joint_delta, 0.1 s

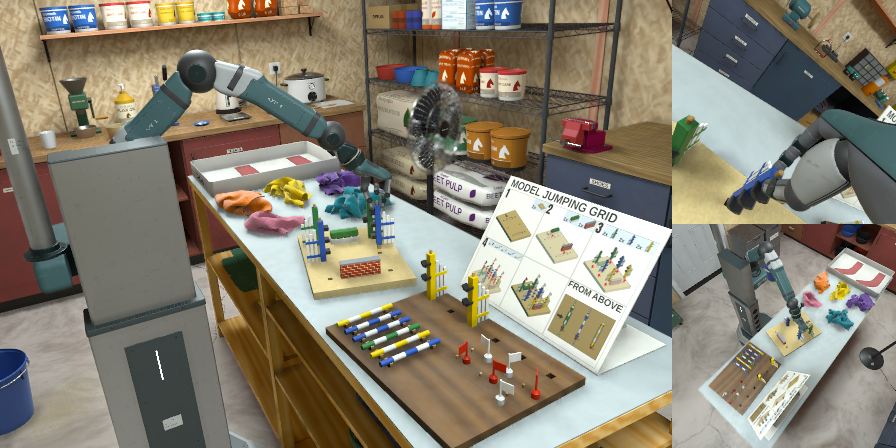R joints 107 40 88 14 2, -114 -644 169, 2 -2 -100, -31 -95 1, 4, tips 17 32 124, 17 57 126, 7 46 62. Torso joints 703. Base. Camera -1350 50 684, 84 -39 -37, -44 -90 -7

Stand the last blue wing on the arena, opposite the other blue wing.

R499502499499495496t502517495i502484493m500500500 B500500500
